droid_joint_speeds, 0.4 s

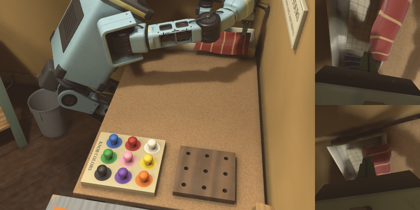R joints 133 19 -85 54 91 -101 62, 672 -186 893, -1 0 -100, -45 -89 0, 2. L joints 135 -3 -85 74 99 -95 51, 502 -96 891, -1 -4 -100, -46 -89 4, 2. Torso joints 266. Base. Camera -130 -1428 1730, 21 71 -67, 96 -29 -1

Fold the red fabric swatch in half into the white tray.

[-0.10, -0.14, -0.02, -0.16, -0.07, 0.08, -0.03, 0.95, -0.14, 0.16, -0.02, 0.12, -0.07, 0.12, -0.05, 0.95, 0.000, 0.000, 0.000, 0.000]
